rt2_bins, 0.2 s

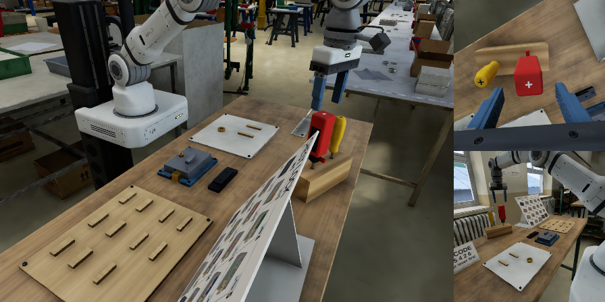R 745 -68 251, 0 0 -100, -40 -92 0, 66. Base. Camera 843 -729 490, -40 75 -52, 87 48 2

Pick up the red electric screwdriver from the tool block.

0 128 128 128 128 128 128 102 128 128 128
